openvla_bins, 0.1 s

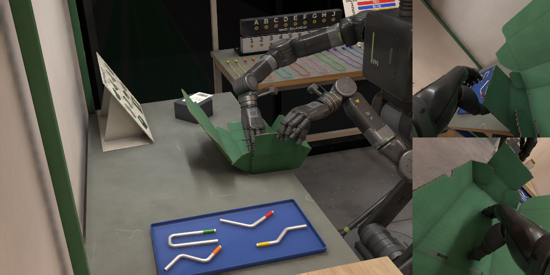R 183 29 1695, 5 91 41, 18 39 -90, 96, tips 15 -13 122, 21 106 124, 3 107 125, -13 107 122, -28 104 102. L 256 4 1439, -40 91 14, 75 24 61, 68, tips 15 -7 125, 21 -90 125, 4 -89 125, -12 -90 121, -28 -92 108. Base. Camera 1646, -6 -90 -44

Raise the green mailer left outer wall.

128 128 128 128 128 128 237 128 128 128 128 128 128 128 128 128 128 128 128 128 128 128 125 123 138 131 137 126 176 128 128 128 128 128 128 128 128 128 128 128 128 128 128 128 128 128 128
